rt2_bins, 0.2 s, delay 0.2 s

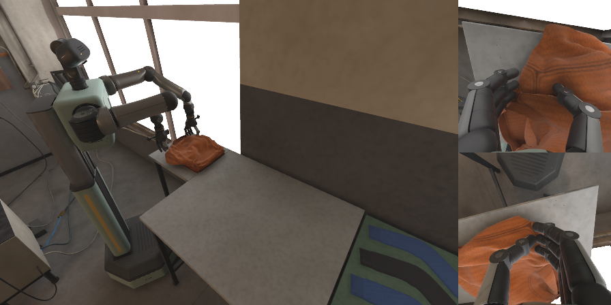R 352 112 92, -1 0 -100, -30 95 0, 0, tips 0 -6 143, 23 6 146, 0 9 147, -23 6 146. L 592 248 63, 1 0 -100, 49 -87 1, 57, tips 0 40 144, 23 -34 147, 0 -34 147, -23 -40 147. Base. Camera 294 -1174 924, 31 75 -59, 91 -41 -4

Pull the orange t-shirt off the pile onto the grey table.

0 128 128 128 128 128 128 255 128 128 128 128 128 128 128 128 128 128 128 128 128 128 128 128 128 128 171 128 118 127 128 132 127 128 131 127 128 132 128 128 128 128
